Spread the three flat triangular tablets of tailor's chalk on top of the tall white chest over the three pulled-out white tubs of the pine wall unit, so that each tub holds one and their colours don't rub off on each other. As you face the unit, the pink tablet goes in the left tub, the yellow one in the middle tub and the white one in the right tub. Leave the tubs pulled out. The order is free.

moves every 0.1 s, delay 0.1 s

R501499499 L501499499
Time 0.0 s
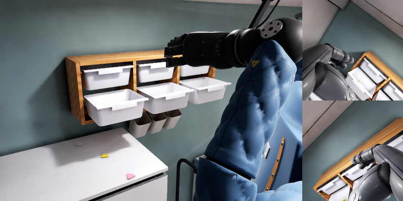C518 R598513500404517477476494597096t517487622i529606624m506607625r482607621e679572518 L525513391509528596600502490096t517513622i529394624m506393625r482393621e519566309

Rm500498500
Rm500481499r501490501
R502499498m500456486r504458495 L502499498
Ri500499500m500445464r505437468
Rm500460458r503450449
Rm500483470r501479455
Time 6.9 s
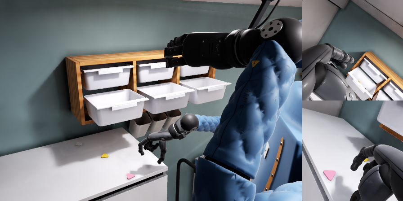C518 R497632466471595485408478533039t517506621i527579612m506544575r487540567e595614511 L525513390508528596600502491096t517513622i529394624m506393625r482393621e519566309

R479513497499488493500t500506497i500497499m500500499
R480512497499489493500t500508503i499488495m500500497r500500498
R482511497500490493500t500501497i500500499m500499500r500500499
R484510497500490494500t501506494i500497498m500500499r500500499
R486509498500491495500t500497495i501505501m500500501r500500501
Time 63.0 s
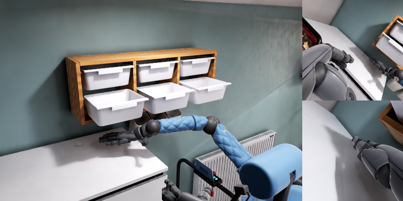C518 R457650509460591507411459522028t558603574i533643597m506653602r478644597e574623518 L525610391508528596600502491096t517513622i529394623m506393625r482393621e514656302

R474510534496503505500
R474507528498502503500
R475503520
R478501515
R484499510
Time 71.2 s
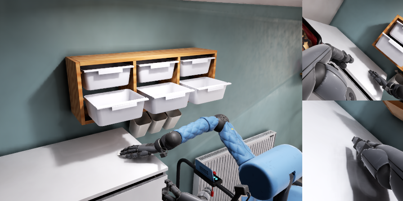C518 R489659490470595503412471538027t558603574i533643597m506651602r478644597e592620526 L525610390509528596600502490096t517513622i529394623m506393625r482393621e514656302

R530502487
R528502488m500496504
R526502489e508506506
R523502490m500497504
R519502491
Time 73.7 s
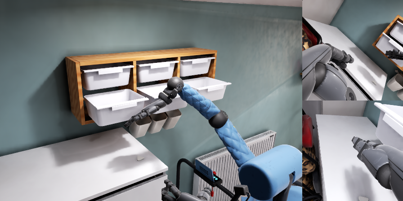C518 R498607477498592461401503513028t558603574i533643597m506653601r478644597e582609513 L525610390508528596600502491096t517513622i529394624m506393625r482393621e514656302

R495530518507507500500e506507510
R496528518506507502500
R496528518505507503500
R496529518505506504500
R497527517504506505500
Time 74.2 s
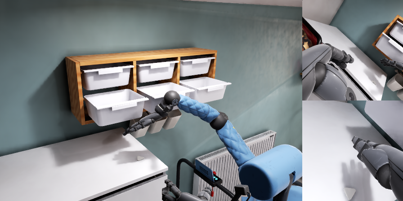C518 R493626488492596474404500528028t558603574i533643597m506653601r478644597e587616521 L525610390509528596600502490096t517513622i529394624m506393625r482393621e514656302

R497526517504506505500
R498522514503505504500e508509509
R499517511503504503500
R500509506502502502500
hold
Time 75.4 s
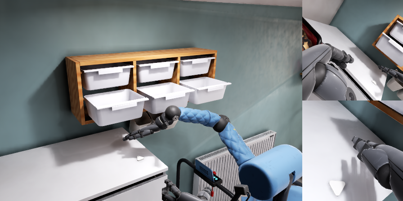C518 R490639497482597481407490536028t558603574i533643597m506653601r478644597e591621526 L525610390509528596600502490096t517513622i529394623m506393625r482393621e514656302

R501499499
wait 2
Rt509494503i500496504m500494506r500499501
Rt522470518i498485514m500460523r502483514
Rt515441537i497475521m500413512r507432520
Rt483417545i497474519m500406474r508404488
Rt442417532i497477513m500438455r506423453
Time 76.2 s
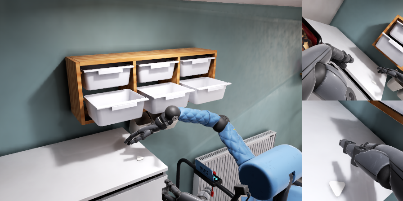C518 R490639497482597481407490536025t579562601i531624614m506584622r483596619e591621526 L525610390509528596600502491096t517513622i529394623m506393625r482393621e514656302

Rt448445514m500479466r502466456
Rt469468499
Rt487486496m500498494r500499493
Rt492493498m500499495r500500495
hold
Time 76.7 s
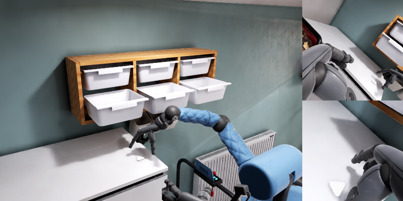C518 R490639497482597481407490536069t520489622i529606623m506544577r487540569e591621526 L525610390508528596600502491096t517513622i529394623m506393625r482393621e514656302

hold
hold
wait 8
R501500500500499500500t500505501i500496501
R501501500500498499500t500512502i499488502
R500502500500497499500t500516499i498484499
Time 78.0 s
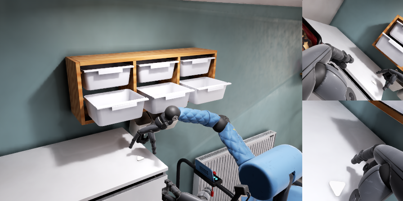C518 R490640497483597481407491534062t517493623i528600625m506543575r487540567e590622526 L525610390508528596600502491096t517513622i529394623m506393625r482393621e514656302

R499503500500496499500t500514495i499487497
R499504500500495498500t500512489i499489490
R499505500500494497500t500511486i499488486
R499504500500493497500t500505498i500498500
R499504500500494497500t500500499i500501499
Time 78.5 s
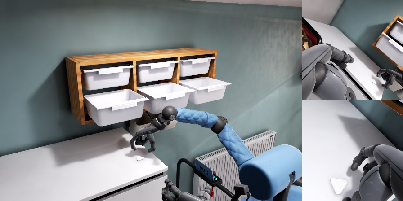C518 R489643497490597479403495525031t517514611i527579614m506543575r487540567e588623526 L525610390508528596600502491096t517513622i529394623m506393625r482393621e514656302

R499504500500495498500t500501497i500499496
R500504499500495498500t500502498i500497497
R500503500500495498500t500500498i500500498
R500503500500496498500t500499500
R500502500500497499500t500502500i500498499m500500499r500500499
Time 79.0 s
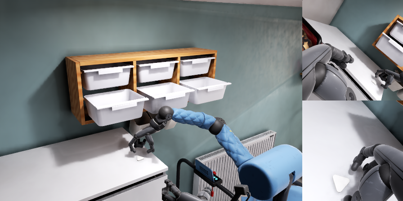C518 R488645497496598479401499516031t517514610i527580612m506543575r487540567e586625526 L525610390508528596600502491096t517513622i529394623m506393625r482393621e514656302

R500501499500497499500t500501498i500499497m500501500r500501500
R500501499t500501500i500499500
R500500499501499500500t500502499i500497499m500500499r500500499
R501499500501499500500t500499500i500500499m500499500r500499500
Rt500501500i500498499m500500499
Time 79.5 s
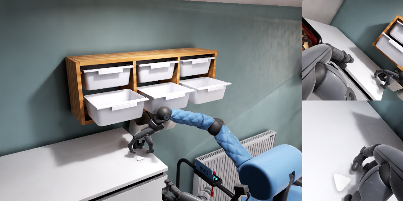C518 R488646497498598479401500512028t517516609i527577611m506544574r487540566e585625526 L525610390508528596600502491096t517513622i529394623m506393625r482393621e514656302

Rt500504499i500497499m500500497r500500497
Rt501505499i500495499r500500497
R501499498t500499498i500501499m500500502r500500501
R500502494t500497499r500500503
R499505489499500500500
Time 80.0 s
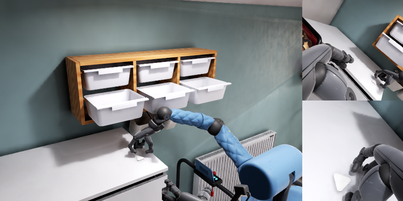C518 R488647497498598479401500512026t517517608i527576609m506544574r487540566e584625526 L525610390508528596600502491096t517513622i529394623m506393625r482393621e514656302

R499508490
R500509494e498499499
R501508498e499500500
R501505499
hold
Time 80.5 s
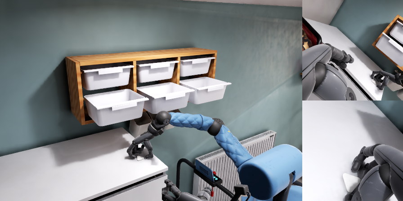C518 R487651494498598479401500512028t517516608i527577609m506544575r487540567e584626526 L525610390509528596600502490096t517513622i529394623m506393625r482393621e514656302

hold
Rt500503500i500497500
Rt500505500i500495500
hold
Rt500504500i500495500
Ri500495500
Ri500495500
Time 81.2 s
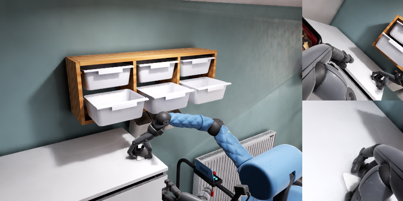C518 R487652494498598479401501512020t518521607i526570609m506544575r487540567e584626526 L525610390508528596600502491096t517513622i529394624m506393625r482393621e514656302

Rt500503500i500495500
Rt499500500i500499500
Rt500502500i500498499m500500498r500500499
Rt500504499i500496498m500500497r500500497
Rt501505499i500495498m500500497
Rt500501500i500498499m500500497r500500497
Rm500500497r500500497
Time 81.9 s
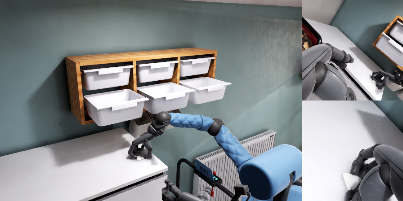C518 R487652494498598479401500512016t518523607i526567609m506544572r487540564e584626526 L525610390508528596600502491096t517513622i529394624m506393625r482393621e514656302

Ri500497499m500500497
Rm500500497r500501498
R502499500
R504492500
R508484499501500502500
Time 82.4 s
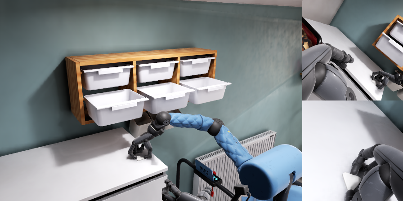C518 R487651494498598479401501512017t518523608i526568609m506544568r487541561e584626526 L525610390509528596600502491096t517513622i529394624m506393625r482393621e514656302

R520479499501502506500t500504499i499495499
R533479499502503510500i499494498r500501499
R543482500503504512500t500505499m500500498r500501498
R546485500503505513500t501503499i500495498r500501498e545510516
R543488500503504512500i500494498
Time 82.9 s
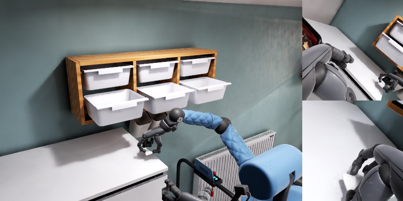C518 R502642494481597483403484517016t517523608i526567609m506544566r487542559e603628533 L525610390509528596600502490096t517513622i529394623m506393625r482393621e514656302

R539490500502503510500t501504498m500501499r500500499
R532492500501503508500t500505498i499493497m500501498r500500499
R526493500501502506500r500500498
R520495499501501505500
R514496499501501503500t501502499i500495498
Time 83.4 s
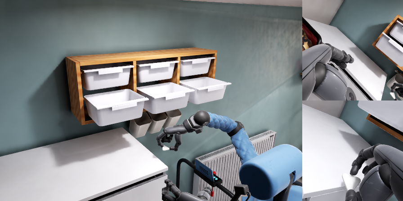C518 R519637495464592487408467522016t517523608i526567610m506545564r486542557e617637538 L525610390509528596600502490096t517513622i529394623m506393625r482393621e514656302

R508497499501501501500m500500501r500500501
R503498499m500499502r500500502
Rm500499503r500499503
hold
hold
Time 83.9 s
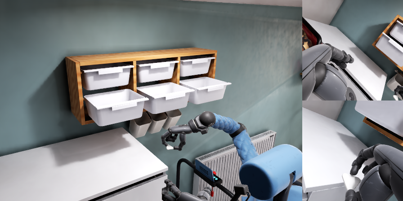C518 R522637495462592489409465522016t518523608i526567610m506544566r487542558e618638538 L525610390509528596600502490096t517513622i529394623m506393625r482393621e514656302

R501497499 L502497499
R502493499e497499501 L502494499e502496498
R502489499500500501500e496497501 L502490499e504492496
R502486499e497493501 L502486499e505489496
R502484499e497488500 L502484499e505487497
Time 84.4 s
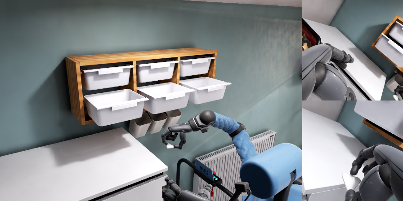C518 R522634495461591489409464522016t518523608i526567610m506544567r487541560e617636538 L525607390509528596600502490096t517513622i529394624m506393625r482393621e515652301

R501481499e498484500 L502481499e505485497
R501478499e498481499 L501478499e506482497
R501474499e497479499 L501475499e505479497
R501472499e495479498 L501473499e504477499
R501476499e496482499 L501476499e503480500
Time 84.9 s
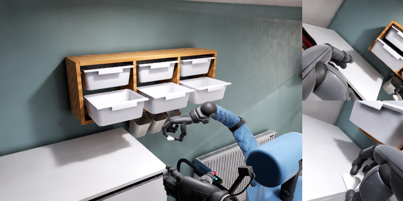C518 R522622495461591488409464522016t518523608i526567610m506544567r487541560e616625538 L526595390509528596600502490096t517513622i529394623m506393625r482393621e518640300

R501480500e498483499 L501479499e504483499
R501478500e498482499 L501478499e504482499
R502479499e498482499 L502479499e504483499
R501479499e499481499 L502480499e504483498
R501478499e499481499 L501479499e503482499
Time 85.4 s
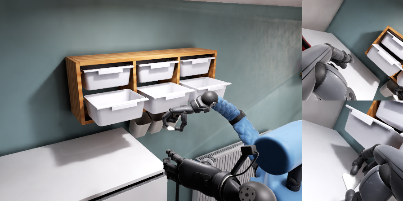C518 R522610495461592488409465522016t518523608i526567610m506544567r487541560e615615537 L526584390509528596600502490096t517513622i529394623m506393625r482393621e520629299

R501481499e498483499 L500481499e503484499
R501480499e498483499 L501481500e503483499
R501481499e498483499 L502481499e502484499
R501481499e498484500 L502481499e502484500
R501479499e498482500 L501479499e502482500
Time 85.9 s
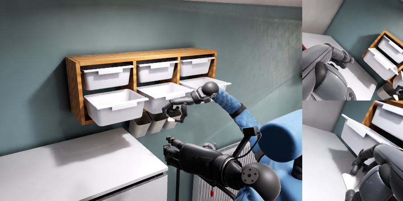C518 R522600495461591488409464522016t518523608i526567610m506544567r487541560e615606537 L525573390509528596600502490096t517513622i529394624m506393625r482393621e521619298

R501477499e498480499 L501477499e502480499
R501479499e498482499 L501479499e502482499
R501482499e499484500 L501483499e502485499
R501480499e498482500 L501480499e502483499
R501477499e498480499 L501477499e502480500
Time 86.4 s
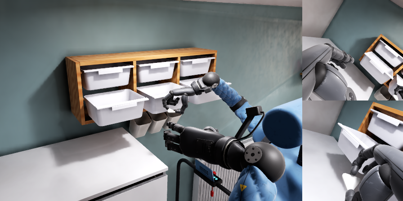C518 R522589495461591488409464522016t518523608i526567610m506544567r487541560e614596536 L525563390509528596600502490096t517513622i529394623m506393625r482393621e523609298

R501480499e498483499 L501479499e502483500
R502484499e499487500 L501485499e501487499
R501484500e498486500 L501484499e501486500
R501479500e497483500 L502479499e501482500
R501477499e497481500 L502477499e501479500
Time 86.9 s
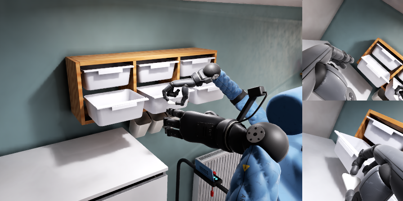C518 R522579495461592488409464522016t518523608i526567610m506544567r487541560e614587536 L525553390509528596600502490096t517513622i529394623m506393625r482393621e523599298

R502477499e498480500 L501478499e501479500
R502478499e498480500 L501478499e501480499
R501477499e497480499 L501477499e501479500
R501479499e496482499 L501479500e500481500
R501480499e497483500 L501480500e501482500
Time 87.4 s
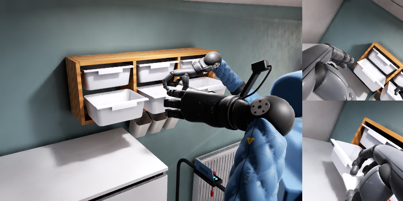C518 R522567495461591488409464522016t518523608i526567610m506544567r487541560e613576536 L525541390508528596600502491096t517513622i529394623m506393625r482393621e524587298

R501478499e496481500 L502478499e500480500
R501477499e496481500 L502478499e501480500
R501476499e496481499 L502477499e500479500
R501480499e496484499 L501481499e500482500
R502482499e496486500 L501482499e500484500
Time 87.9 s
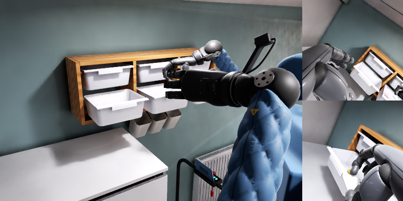C518 R522556495461591488409464522016t518523608i526567610m506544567r487541560e611566536 L525529391509528596600502490096t517513622i529394623m506393625r482393621e524576297

R502481499e496484500 L501480499e500482500
R501480499e497483500 L502480499e501481499
R501482499e498484500 L502483499e501484498
R502486499e498488500 L502486499e501487498
R502489499e496493500 L501489498e500491499
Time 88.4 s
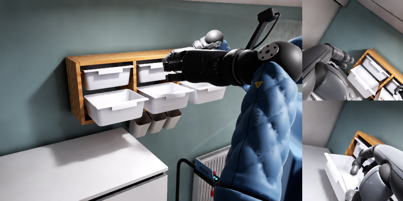C518 R522546495461591488409464522016t518523608i526567610m506544567r487541560e610558536 L525520391509528596600502490096t517513622i529394623m506393625r482393621e525567297

R501493499e496497500 L501493499e501496500
Re495500499
hold
hold
hold
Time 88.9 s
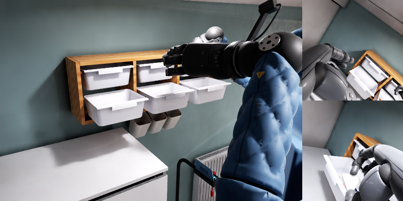C518 R521545495461592488409464522016t518523608i526567610m506544567r487541560e609558536 L525518391508528596600502491096t517513622i529394623m506393625r482393621e525565297

R506499506501501500500
R511502514503502501500
R518504524505504502500
R523506533506505502500
R527508539506506502500
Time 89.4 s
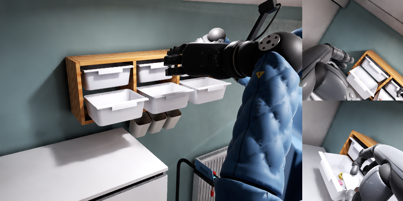C518 R527546503459591495411461524016t518523608i526567610m506544567r487541560e621560538 L525518390509528596600502490096t517513622i529394623m506393625r482393621e525565297

R529509542506506502500
R529509543506506501500
R529509542506506500500
R530509542504506500500
R530509542502505499500e541503489 L501499498
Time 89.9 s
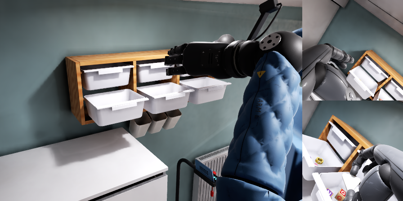C518 R541552528457590510415456530016t518523608i526567610m506544567r487541560e648562535 L525518391509528596600502490096t517513622i529394623m506393625r482393621e525565297

R532508541501504498500e534503488
R532508541500504497500t500502499e530502488
R533509540499504496500t500503499i500494498e527501488
R535510538498503496500i500494497m500500499r500501499e522502489
R536509537497503495500t500504499i499493497m500501498r500501498
